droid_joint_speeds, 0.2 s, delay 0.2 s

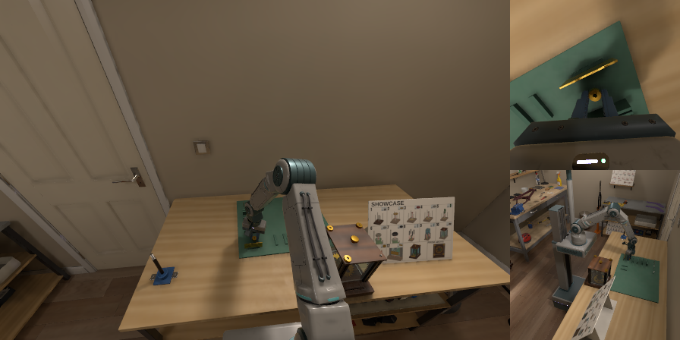R joints 1 52 16 103 -26 29 51, 558 98 25, 0 0 -100, 33 95 0, 24. Torso joints 600. Base. Camera 12 142 811, 83 -7 -55, -9 -100 0

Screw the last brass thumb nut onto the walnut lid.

[0.14, -0.16, 0.09, 0.12, -0.03, 0.06, -0.20, 0.89, 0.001, 0.000, 0.000, 0.00]
